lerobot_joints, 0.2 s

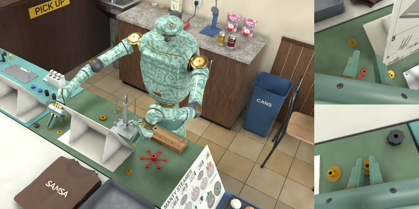R joints 73 31 -66 38 73 -40 17, 761 -391 19, 69 -1 -72, 0 -100 1, 12. L joints 72 24 -38 72 86 -103 24, 685 194 163, 40 -28 -87, -58 -82 0, 29. Torso joints 280. Base. Camera 1607 845 1356, -67 -39 -63, -54 84 6
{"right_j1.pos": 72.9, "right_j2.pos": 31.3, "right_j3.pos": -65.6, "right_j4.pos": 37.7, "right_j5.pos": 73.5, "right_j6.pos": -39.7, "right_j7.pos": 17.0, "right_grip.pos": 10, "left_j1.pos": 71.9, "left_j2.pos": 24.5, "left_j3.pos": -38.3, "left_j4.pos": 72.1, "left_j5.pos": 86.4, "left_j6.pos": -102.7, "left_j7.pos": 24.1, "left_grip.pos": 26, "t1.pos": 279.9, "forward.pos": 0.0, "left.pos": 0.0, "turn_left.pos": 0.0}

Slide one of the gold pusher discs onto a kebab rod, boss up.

{"right_j1.pos": 72.9, "right_j2.pos": 31.2, "right_j3.pos": -65.6, "right_j4.pos": 37.4, "right_j5.pos": 73.5, "right_j6.pos": -39.5, "right_j7.pos": 16.8, "right_grip.pos": 0, "left_j1.pos": 68.8, "left_j2.pos": 22.2, "left_j3.pos": -36.6, "left_j4.pos": 63.3, "left_j5.pos": 77.7, "left_j6.pos": -89.0, "left_j7.pos": 13.1, "left_grip.pos": 26, "t1.pos": 279.9, "forward.pos": 0.0, "left.pos": 0.0, "turn_left.pos": 0.0}
